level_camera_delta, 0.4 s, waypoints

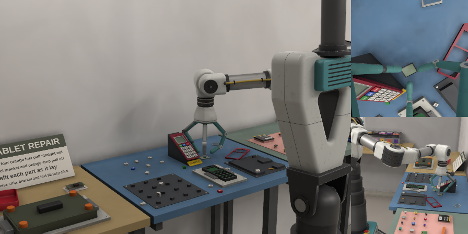R 101 617 1687, 0 100 0, 82 0 -57, 41, tips 0 -27 167, 23 14 168, -23 14 168. Base. Camera 608, 0 26 97, 100 1 0

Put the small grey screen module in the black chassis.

R503515500500500500501t500500500i500500500m500500500 B500500500
